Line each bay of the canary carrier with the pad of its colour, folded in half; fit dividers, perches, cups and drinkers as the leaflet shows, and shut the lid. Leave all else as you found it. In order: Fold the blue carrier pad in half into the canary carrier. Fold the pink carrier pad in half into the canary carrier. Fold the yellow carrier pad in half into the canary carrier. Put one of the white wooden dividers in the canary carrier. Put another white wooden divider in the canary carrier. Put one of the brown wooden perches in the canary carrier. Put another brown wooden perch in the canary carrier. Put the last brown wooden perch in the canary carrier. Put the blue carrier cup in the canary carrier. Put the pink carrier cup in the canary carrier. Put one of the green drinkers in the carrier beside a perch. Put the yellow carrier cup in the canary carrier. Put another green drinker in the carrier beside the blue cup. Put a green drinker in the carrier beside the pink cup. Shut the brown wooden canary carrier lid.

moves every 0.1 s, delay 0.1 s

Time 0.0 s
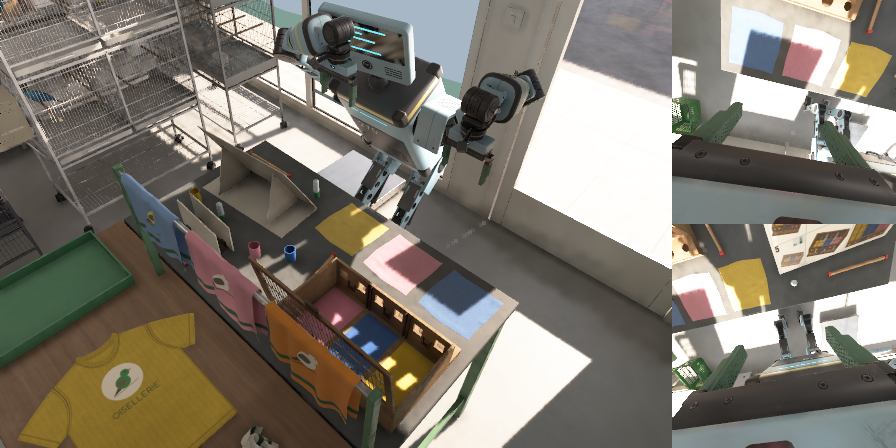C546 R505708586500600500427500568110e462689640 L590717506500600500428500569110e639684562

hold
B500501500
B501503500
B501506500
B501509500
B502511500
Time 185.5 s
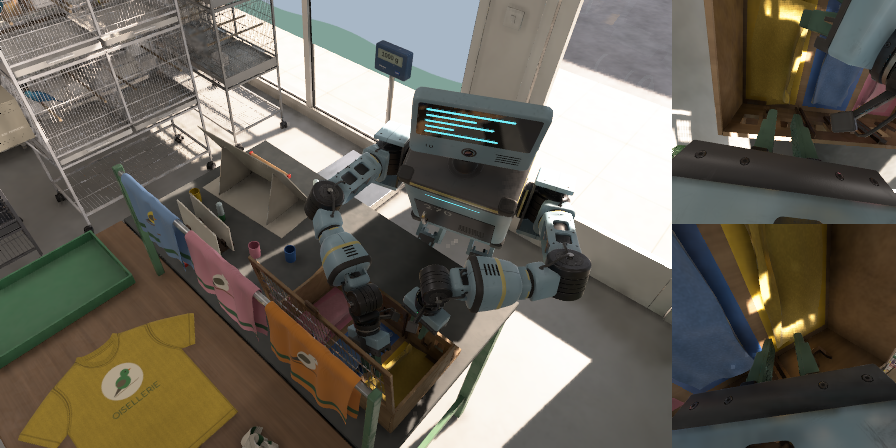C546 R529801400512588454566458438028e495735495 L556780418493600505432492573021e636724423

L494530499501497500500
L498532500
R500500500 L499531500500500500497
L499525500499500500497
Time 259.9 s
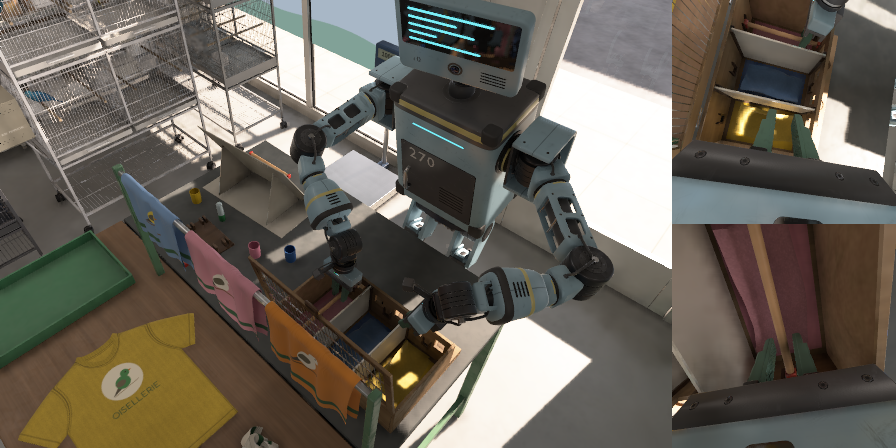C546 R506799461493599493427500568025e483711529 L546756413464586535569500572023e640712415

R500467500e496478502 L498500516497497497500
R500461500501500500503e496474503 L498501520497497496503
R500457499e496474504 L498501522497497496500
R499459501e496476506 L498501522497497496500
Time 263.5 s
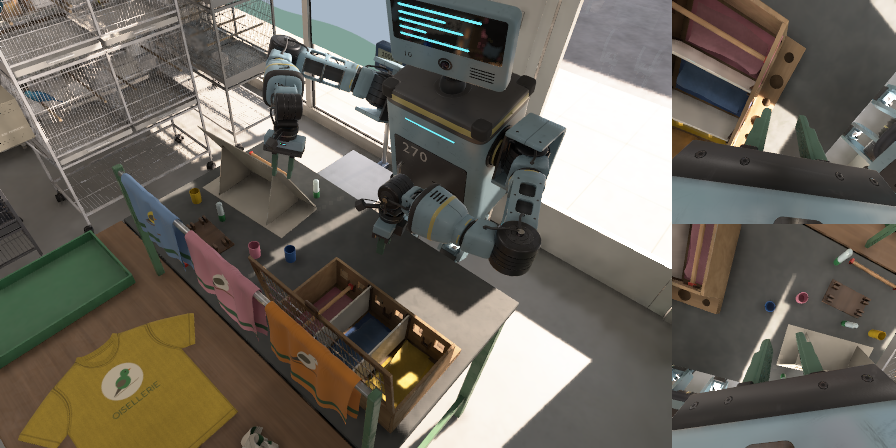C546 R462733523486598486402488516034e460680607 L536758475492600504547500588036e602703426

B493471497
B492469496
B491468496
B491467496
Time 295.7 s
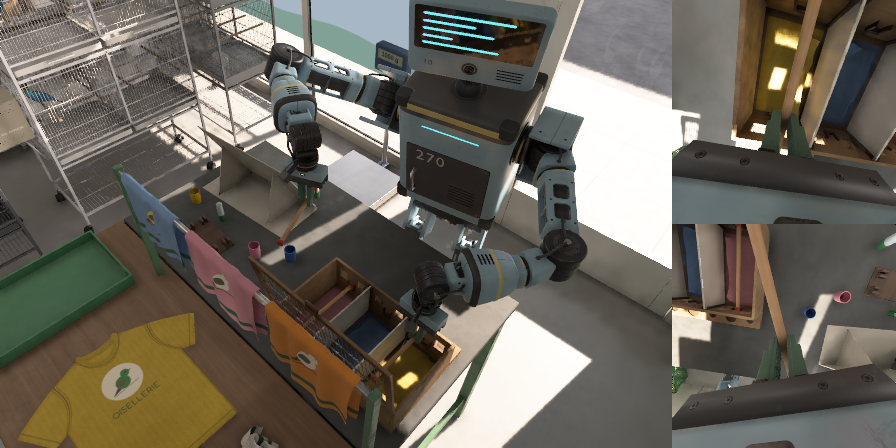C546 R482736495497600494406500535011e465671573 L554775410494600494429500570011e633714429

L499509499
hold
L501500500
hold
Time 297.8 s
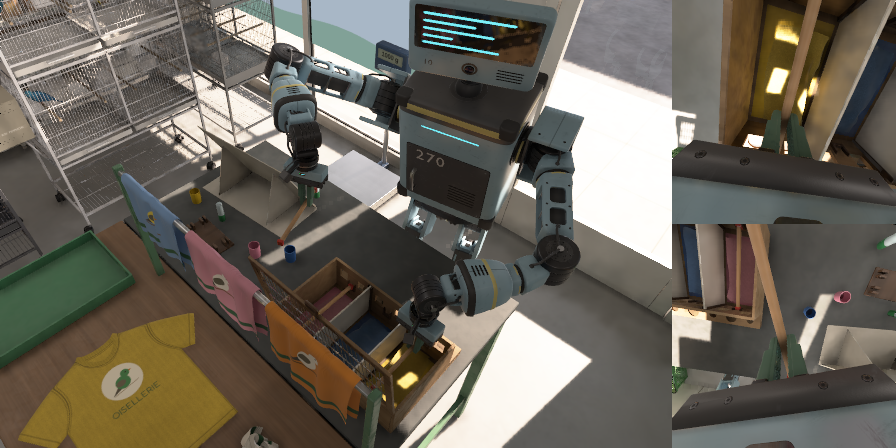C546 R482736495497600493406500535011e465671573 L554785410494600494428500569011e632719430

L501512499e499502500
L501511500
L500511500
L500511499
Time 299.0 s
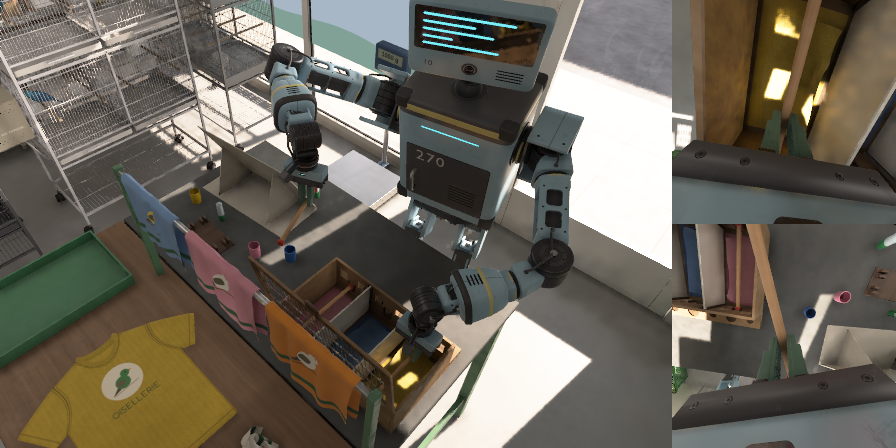C546 R482736495497600493406500535011e465671573 L554796410494600494428500569011e630724432

L500505500
L500504500
L500505500
L500505500
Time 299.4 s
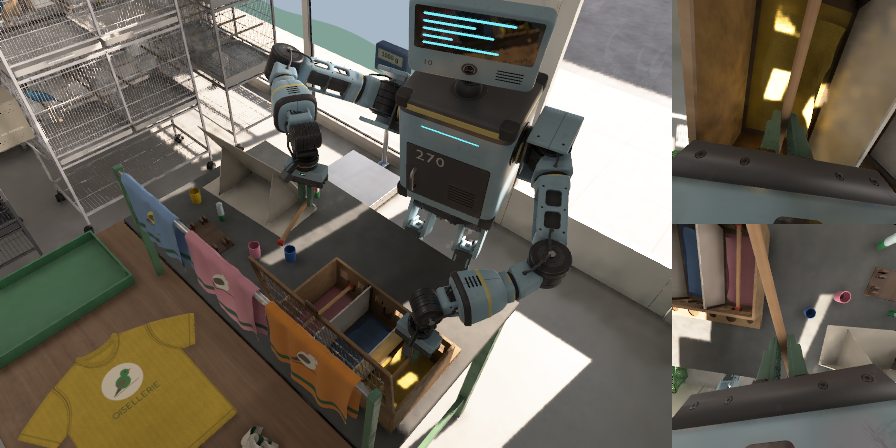C546 R482736495497600494406500535011e465671573 L554798410494600494428500569011e630725432

L500505500
L500504500
hold
hold
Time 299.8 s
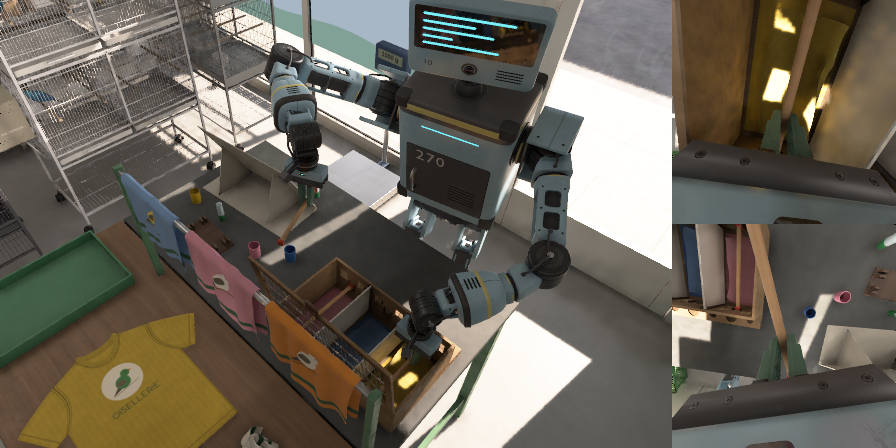C546 R482736495497600493406500535011e465671573 L554800410494600494428500569011e630726432

L500501500500500500514
L500500500
hold
hold
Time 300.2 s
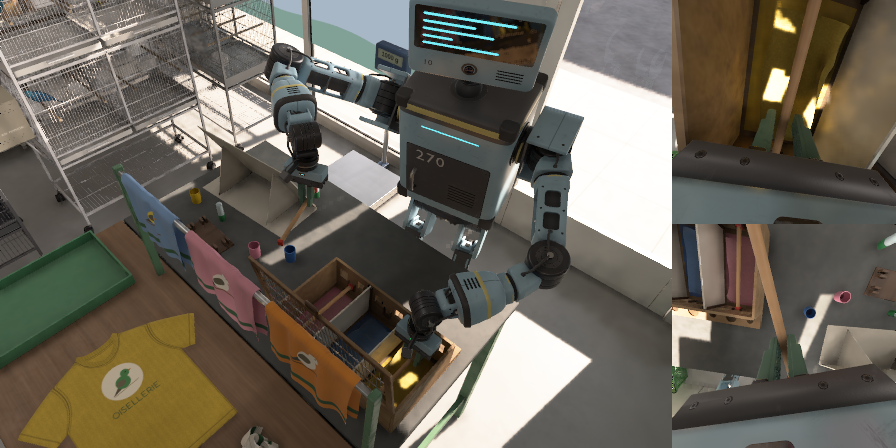C546 R482736495497600494406500535011e465671573 L554800410494600494428500569025e630726433

hold
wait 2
L500489500
L500477500
L500466500
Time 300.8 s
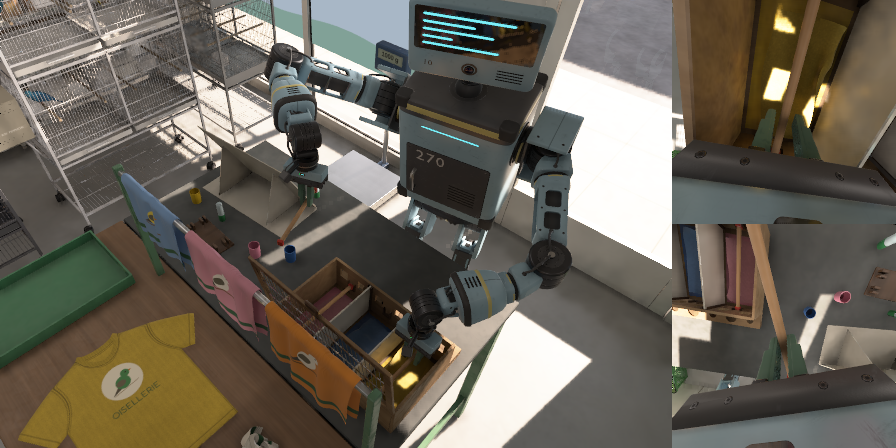C546 R482736495497600494406500535011e465671573 L554797410494600494428500569025e630726432

L501460501500500500503e506479494
L500455500e505475494
L501458500500502500500
L505467502501508502500
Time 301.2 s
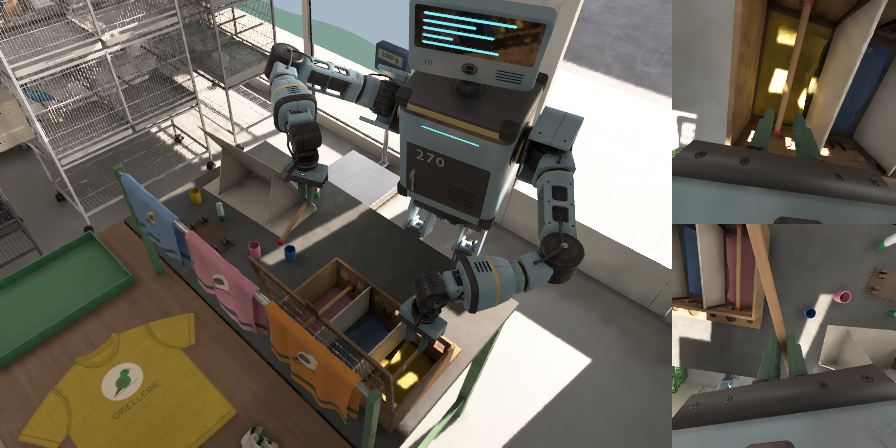C546 R482736495497600493406500535011e465671573 L554779410494600493428500569028e632717430

R501500499 L509475502500513503503
R506503493500501500500 L511483502500516503500
R511508486500503500500 L511487503500517504500
R517513478500505500500 L511490503501517504500
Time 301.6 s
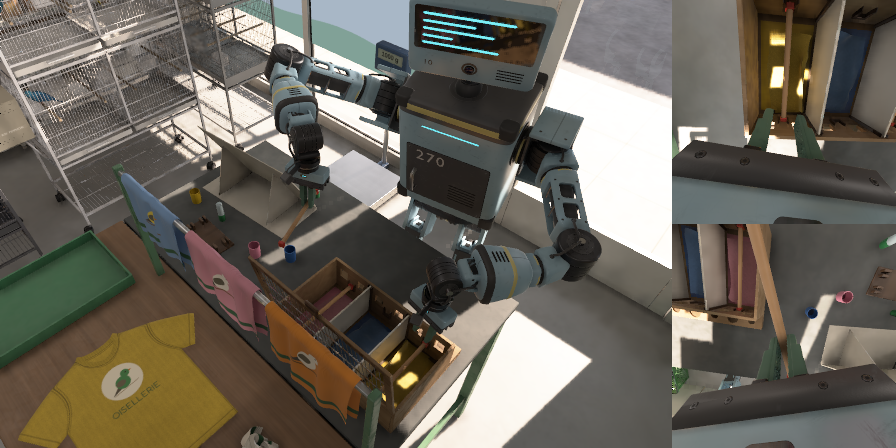C546 R484737493497600494407500537011e465671571 L558768411488599495444497583031e639712428

R522515472500506500500 L511490503501517504503
R523516470500506500500e510497463 L511489503500518504500
R523516471499506500500e512498463 L512489503500518504500
R523516471499506500500e513501463 L512489503500517504500e519495500
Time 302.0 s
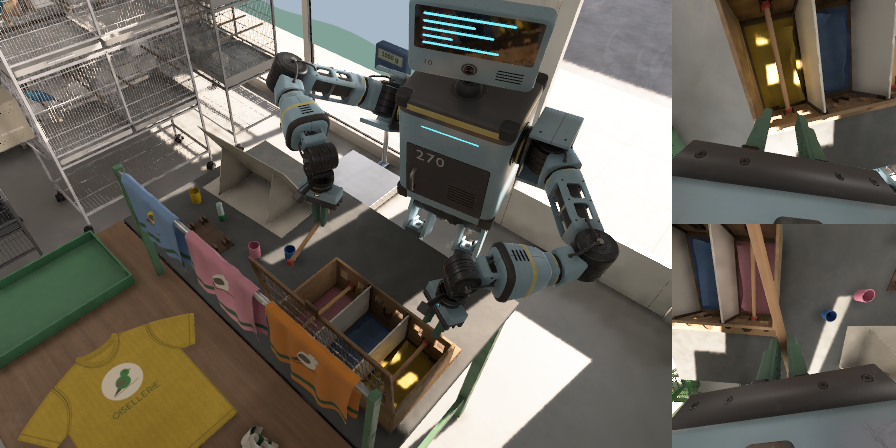C546 R493743481497600494411500545011e468670556 L563764412481598499468494595034e648711427

R523516471500506500500e514504463 L512489504500517504504e518495501
R523516470500506500500e516505464 L511488503500517505500e517496502
R523518471500506500500e517507465 L512491503501517504500
R523517470499506500500e519507466 L512490504501517504500
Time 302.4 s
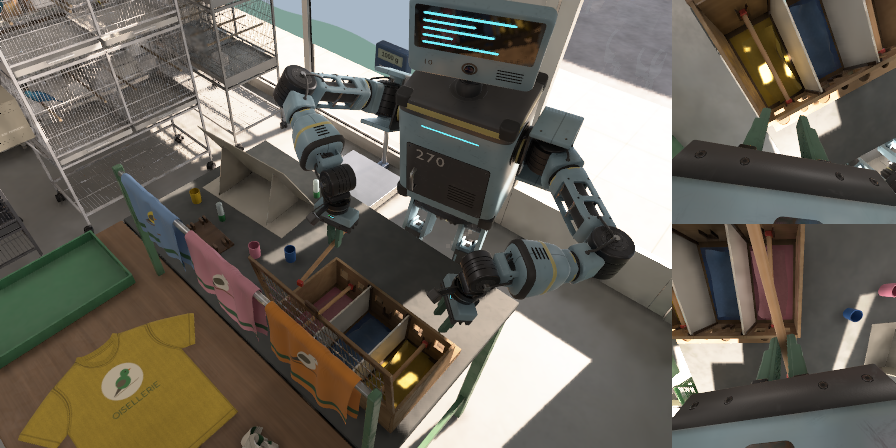C546 R504751468496600495415499553011e475672540 L568759414475597505494493600038e656709428

R523516471499506500500 L512489504500517504503
R523515471499506500500 L512488504500517504500
R523517471500506500500 L512489504500518504500
R523517471500505500500 L512489504500517504500
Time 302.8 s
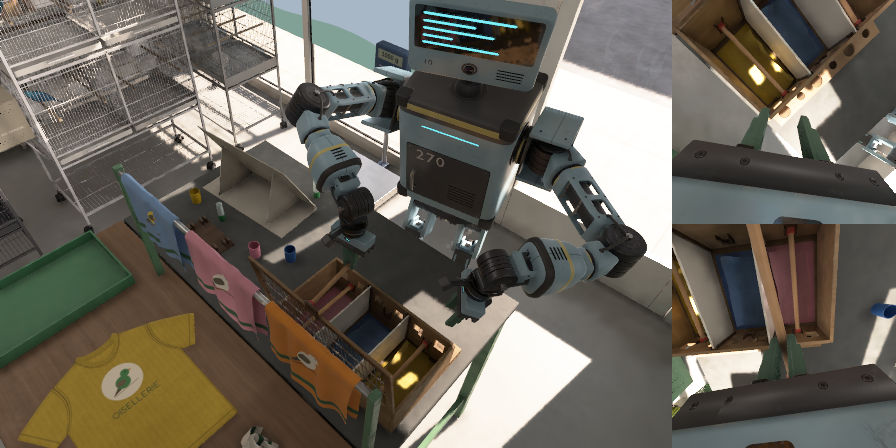C546 R514758455495600495421500561011e484676525 L574754415472595512521494598041e663709429

R523518472499505500500e525515472 L512489504500517504503
R522520473499505500500e526516474 L513489504500517504500
R522522474500504500500e528519475 L512488504500518504500
R520525477500503500500 L512488503501517504500
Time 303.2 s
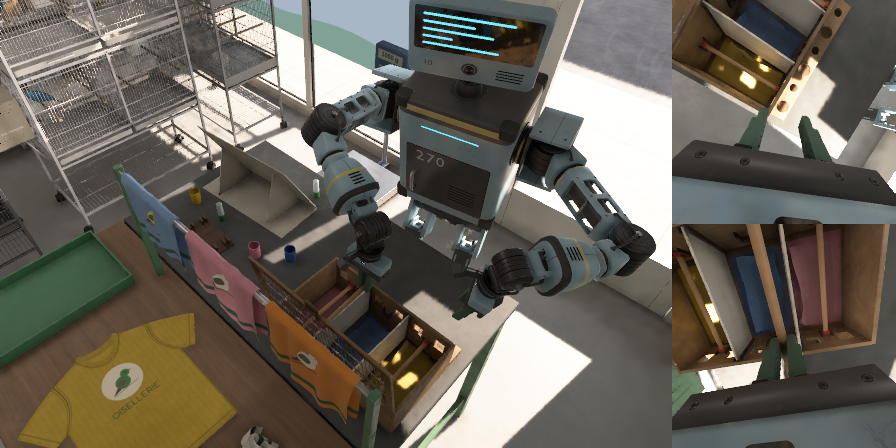C546 R524767443495600495426500567011e495683512 L579749417470593520546496589044e668709430

R515527481500503500500 L512490503501516504503
R508525489500502499500 L510493503500513503500
R502519495 L507494502500509502500
R499509499 L503496502500505501500
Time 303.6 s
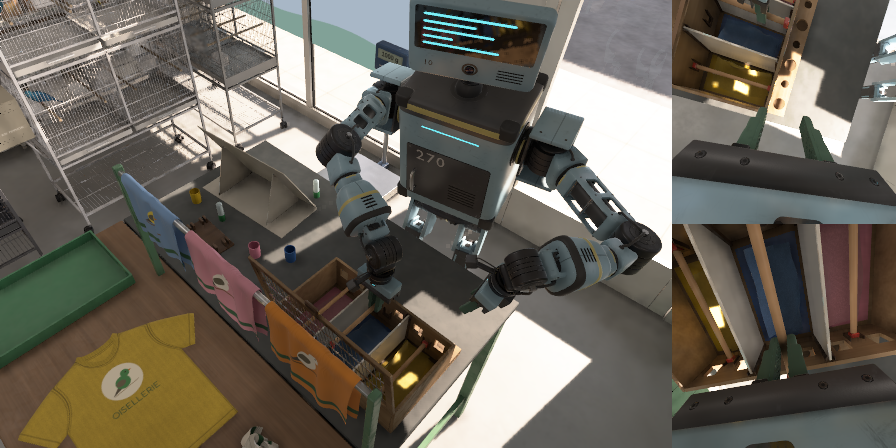C546 R530778436496600496428500569011e504694505 L584745418470592527565499576047e671708431

R500503500
hold
hold
R501501500
R501502499500499500500
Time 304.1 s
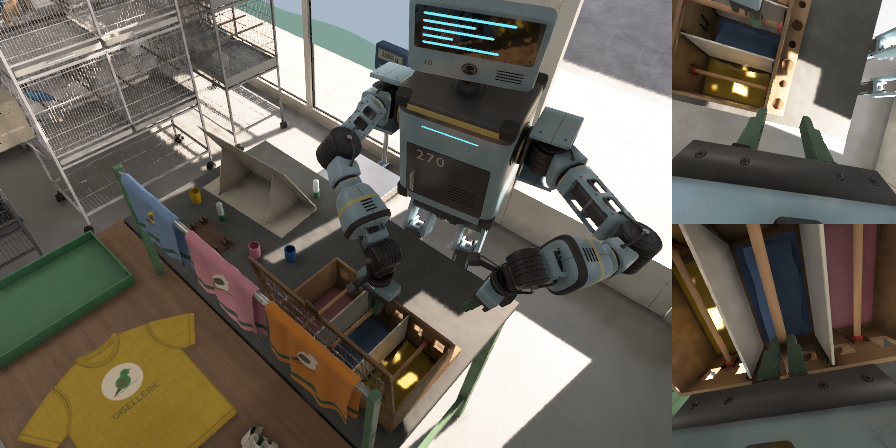C546 R530779436496600496428500569011e505696504 L585744419470591528567499574047e672708431

R501504498
R501505498499500501500
R501506499499500501500
R500506500
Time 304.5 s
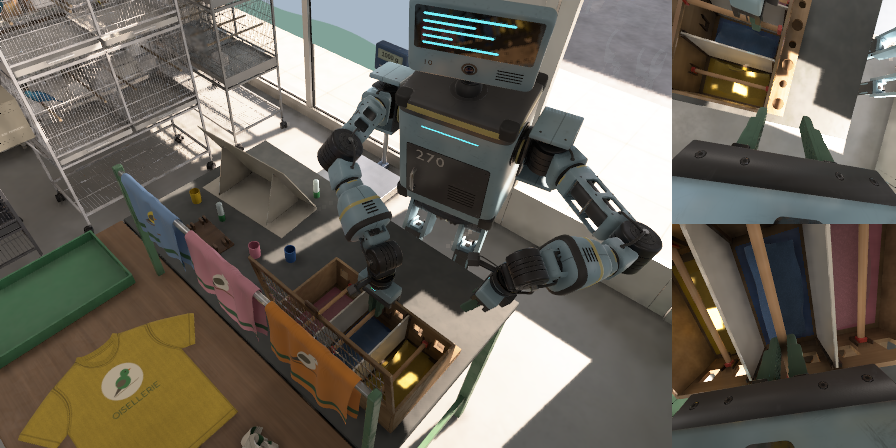C546 R531781435495600495427500569011e505697504 L584744419470591528567499574047e672708431

R499506500
R499506500
R500506500
R500506500
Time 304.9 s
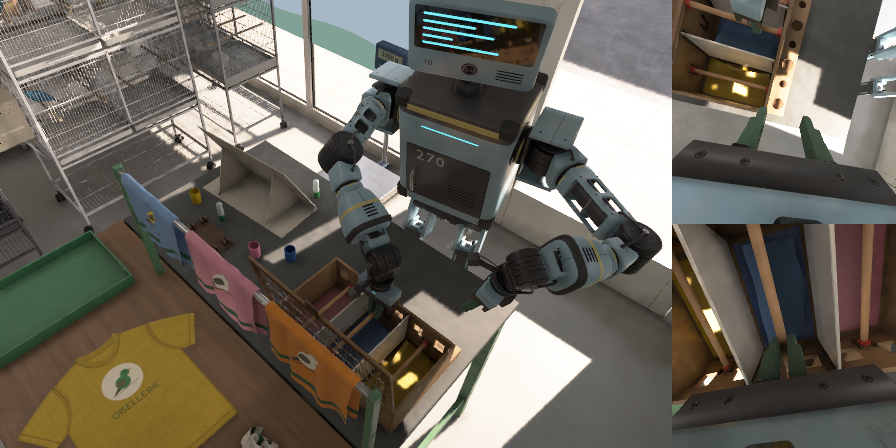C546 R530784435495600495427500569011e506699504 L584744419470591528567499574047e672708431

R500505500
R500503500
R500501500
hold
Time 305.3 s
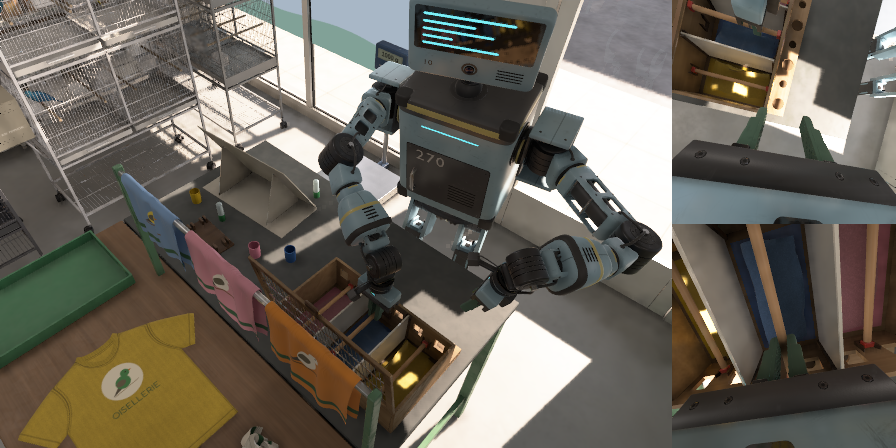C546 R530786435495600495427500569011e506700503 L584744419470591528567499574047e672708431

hold
R500505500
R500509500
R500511500e504505498
R500511500e504504498
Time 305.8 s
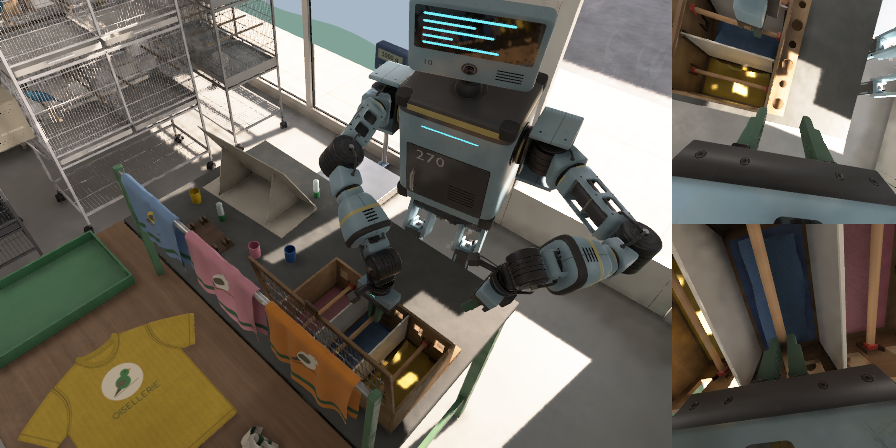C546 R530788435495600495427500569011e506702503 L584744419470591528567499574047e672708431

R501511500
R500511501
R499508500
R500506500
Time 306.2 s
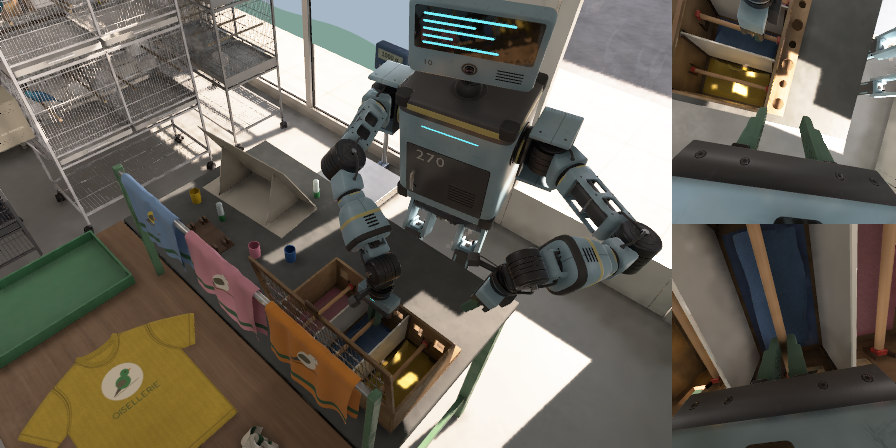C546 R531793435495600495427500569011e508704503 L584744419470591528567499574047e672708431

R500505500
R500504500
R500505500
R500505500
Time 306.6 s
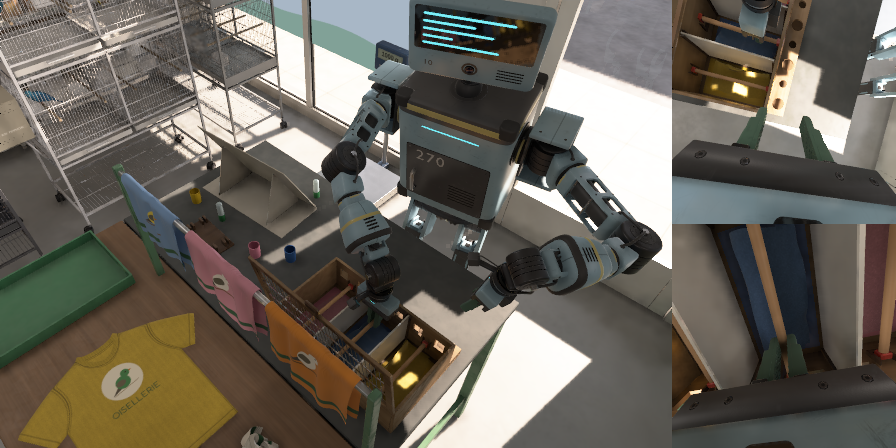C546 R531795435495600495427500569011e508706503 L584744419470591528567499574047e672708431

R500505500
R500505500
R500505500
R500505500
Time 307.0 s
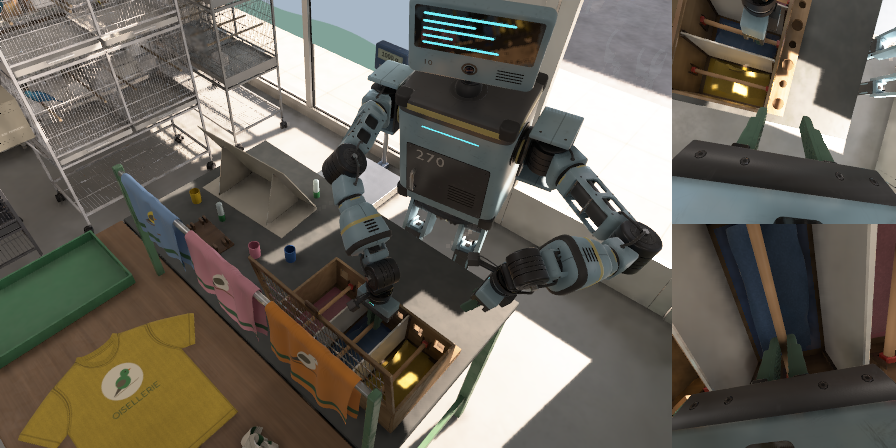C546 R531798435495600495427500569011e508708502 L584744419470591528567499574047e672708431

R500505500
R500505500
R500505500
R500505500
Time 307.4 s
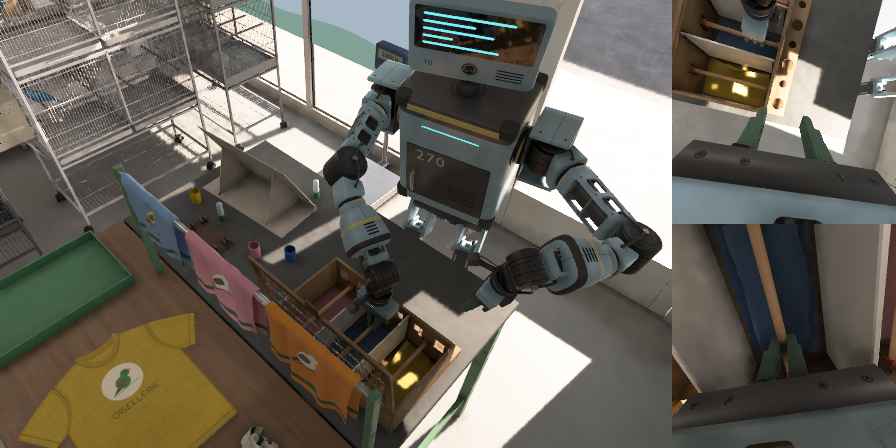C546 R531800435495600495427500569011e509709502 L584744419470591528567499574047e672708431

R500504500
hold
hold
hold
R500502500500500500514
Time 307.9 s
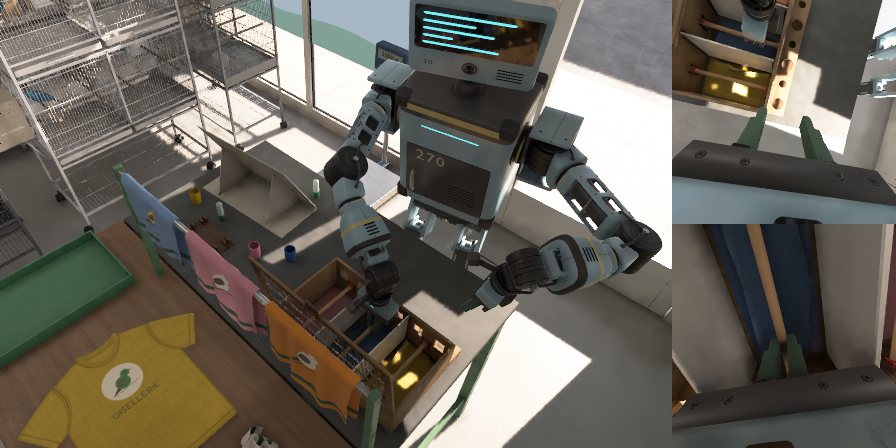C546 R531800435495600495427500569011e509710502 L584744419470591528567499574047e671708431

R500501500
hold
hold
R500499500 L500500500
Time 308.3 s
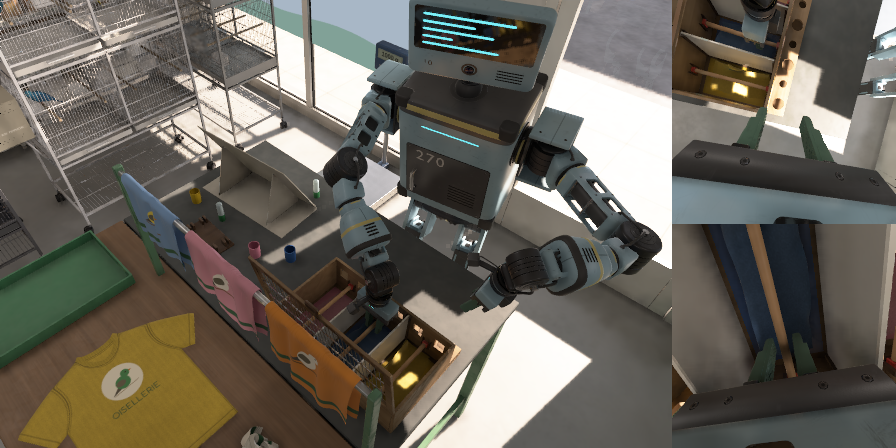C546 R531800435495600495427500569025e509710502 L584744419470591528567499574047e672708431

hold
hold
hold
R500490501 L499500501500498500500
R500478501 L498501502500495499500
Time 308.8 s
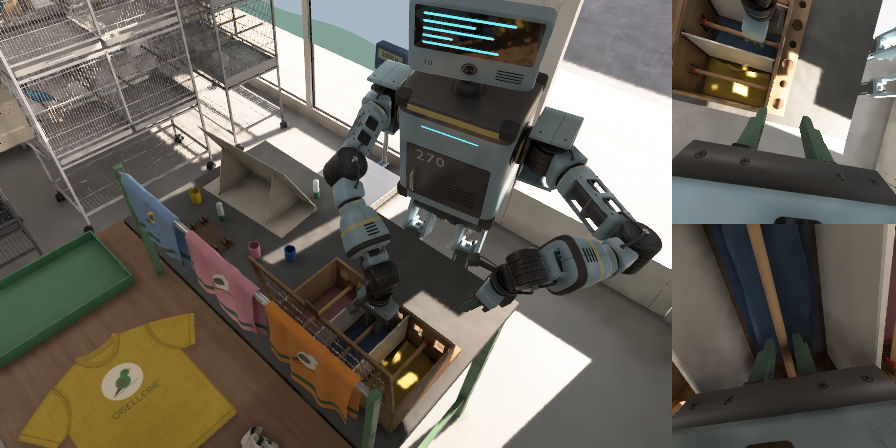C546 R531800435495600495427500569025e509710502 L584744419470591528567499574047e671708431

R500467500e495475501 L498501503500492499500
R500461500501500500503e495471502 L497501504500491498500
R500457500e494472504 L497500504500490498500e502495500
R500459501500499500500e493474506 L497501504500490498503
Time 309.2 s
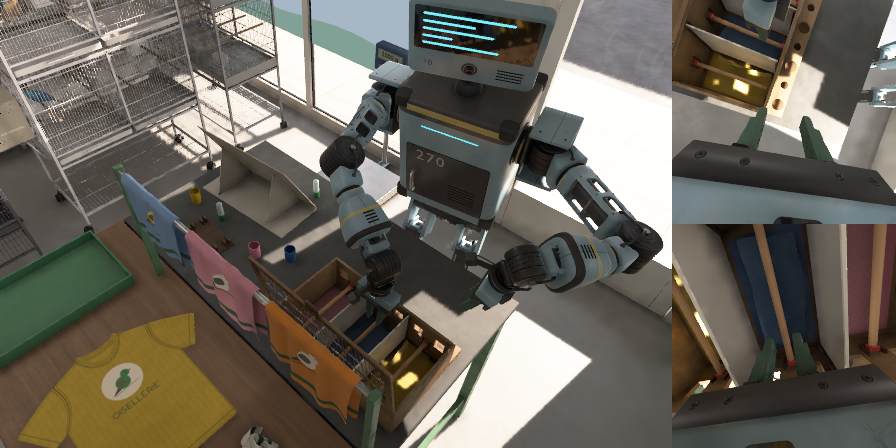C546 R530787435495600495427500569027e507700503 L583744420469592525559498581047e672708431

R500464505498494499500e488474510 L497500504499490499500
R500475512497488499503 L497501505500490499500
R499483514496485499500 L497502505500490498500
R499488515496484499500 L496501504500490498500
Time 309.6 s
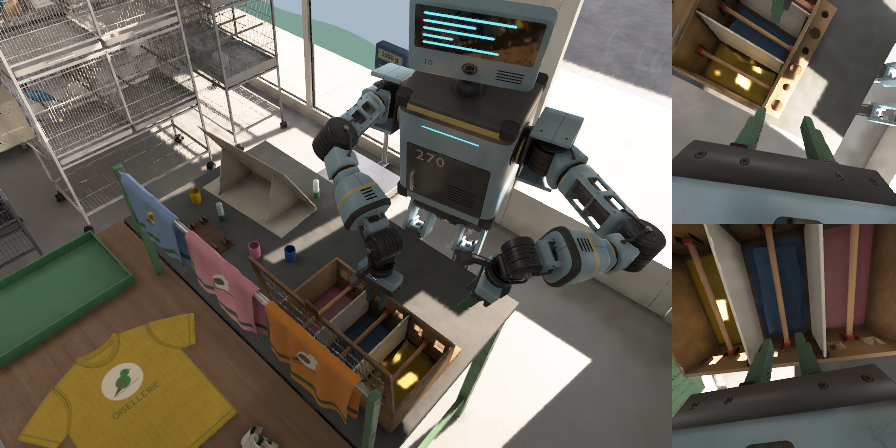C546 R530771438496600492421502561031e501689507 L582745422468593519545497589050e673706431

R500491516496484499500 L496501504500490498500
R500490515495484499504 L497500504500491499500
R499490516495483499500e482489517 L497500504500490499500
R499490516496484499500 L497501504500490498503
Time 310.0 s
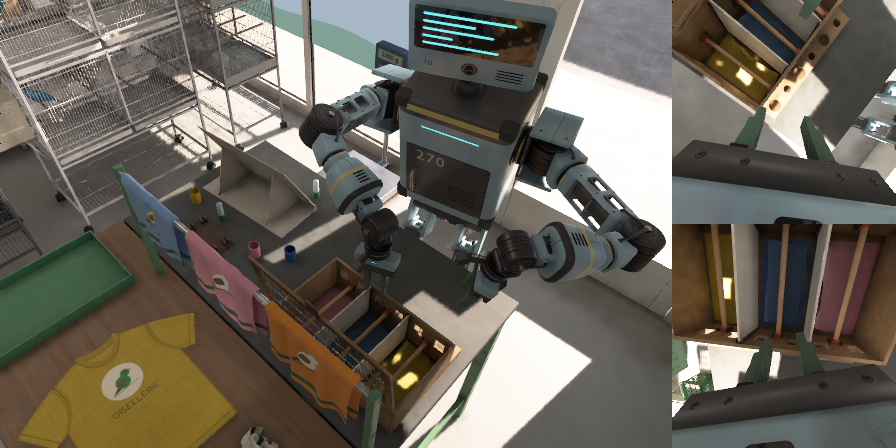C546 R530767444501599484408507540035e492684514 L580745424468593515531496595050e673706431

R499490516496484499500 L497501504500490498500
R500490515496483499503 L497501503499490498500
R500491516496483499500 L497501504499490498500
R499491516495484499500 L497501504500490499500
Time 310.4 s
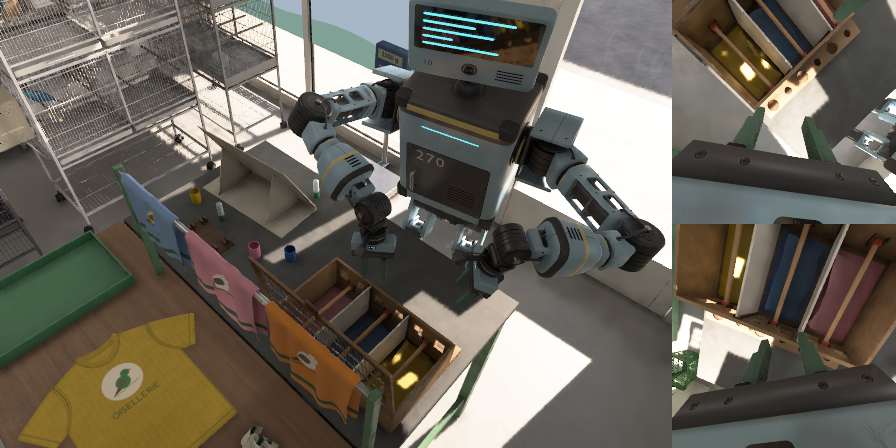C546 R530762451507597479402510515038e484681522 L579745425468594509516496599053e672706431

R500490516495484499500 L497500505500491499500
R500490516496484499504e486497519 L497500504500491498500
R499490516496484499500e487497520 L497501504500490498503
R499490517496483499500e486500521 L497501504500490499500
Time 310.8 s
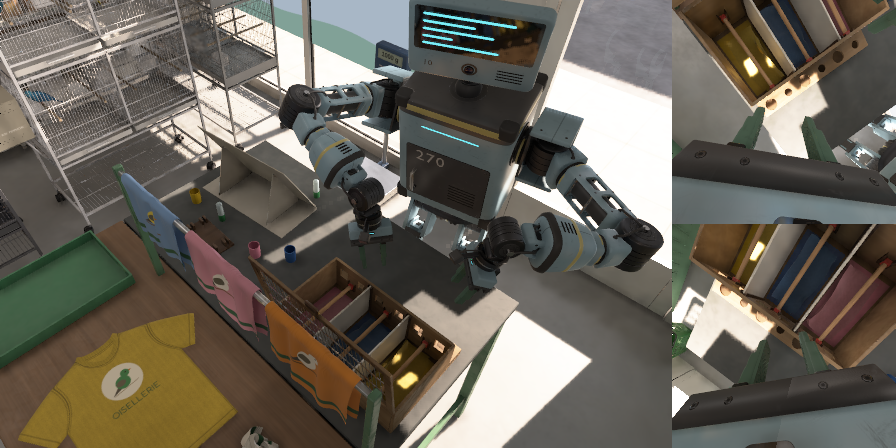C546 R530758459514596474401512489042e477680531 L578746427470595504501496600053e671705430

R500490517496483499500e486502521 L498500504500490499500
R500492517496484499504e487504520 L498502504500490498500
R500490516495484499500e488503520 L497500504500490498500
R500490517496484499500e489503520 L497501504500490498500
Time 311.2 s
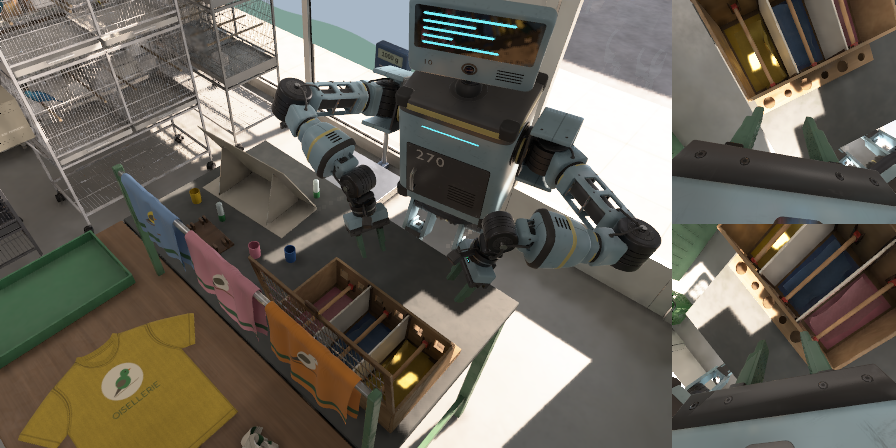C546 R529753466523594473408512463046e471680540 L577746429471596499485496599056e669704430

R500491517496484499500e489505520 L498502504500490498500
R500489517495484499503e490504521 L497499504499491499503
R500491518496483499500e490506520 L497501505500491498500
R500490517496483499500e492506518 L497500505500490498500
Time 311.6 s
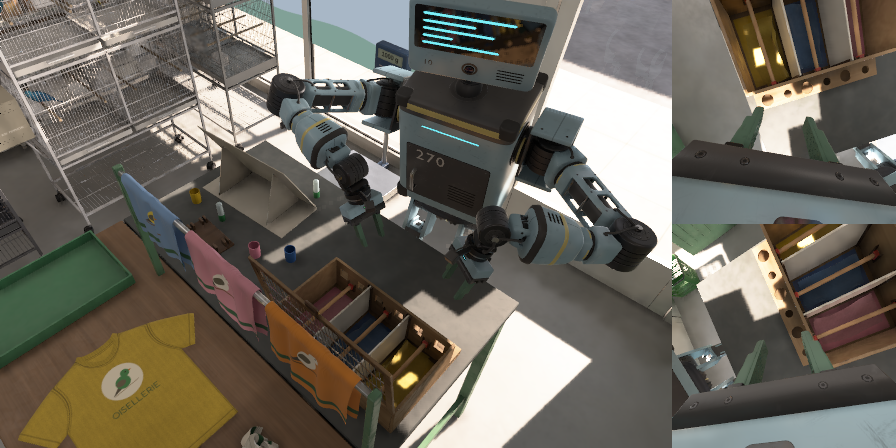C546 R529749474531591473420510441049e467682549 L575746431474597495471497596059e666704429

R500490517496483499500e492505519 L498501504500490499500
R499490517496484499504 L498501504500490499500
R500490517496484499500 L498501504500490498500
R500490518495484499500 L497500505499490498500
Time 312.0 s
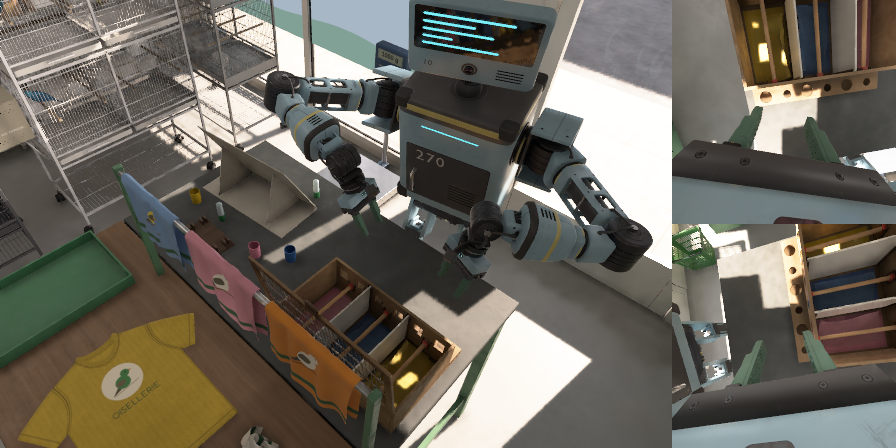C546 R529744481539589476438507422053e463684557 L574747433477597491456498590059e663703428

R499491518495484499500 L497501505500490498500
R500491517496484499500 L498501504500491498500
R500493513497487499500 L499500503500493499500
R500495509498491499503 L499500502500495500500
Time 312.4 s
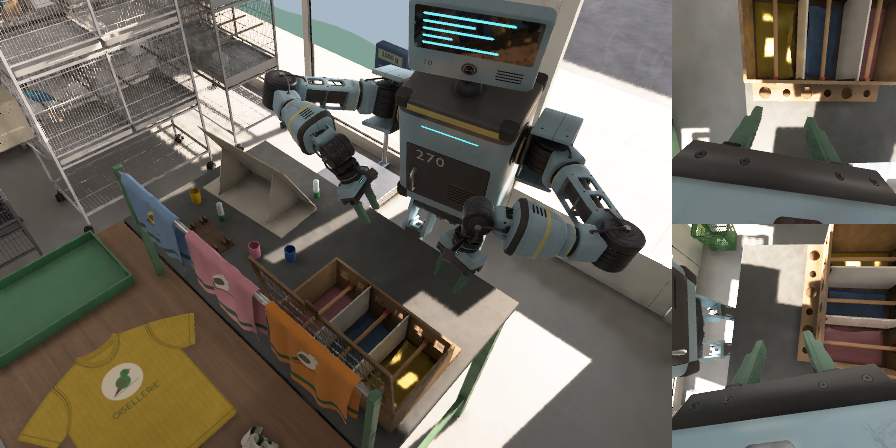C546 R529741488546587480456502410053e461687564 L573747435482598488445499583059e659703428

R500498505 L499500501500497500500
R500499502500499500500
hold
hold
